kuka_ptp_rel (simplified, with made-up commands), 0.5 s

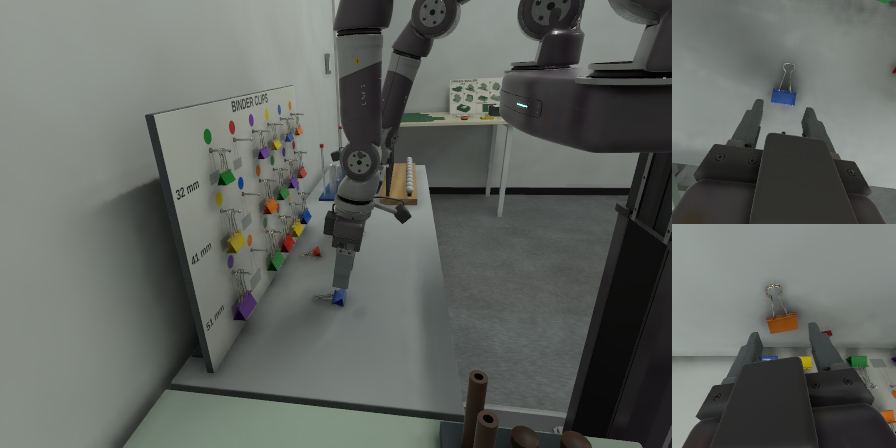R joints 13 36 87 38 101 14 47, 464 -226 63, 39 16 -91, -37 93 0, 67. L joints -20 69 11 100 22 -10 0, 429 71 64, 18 0 -98, 3 -100 0, 57. Torso joints 839. Base. Camera 310 678 425, 19 -90 -39, -98 -19 -5

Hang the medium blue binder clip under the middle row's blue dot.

L: PTP_REL {A1 0.56, A2 7.96, A3 -0.67, A4 -7.78, A5 0.49, A6 0.45, A7 -1.07}
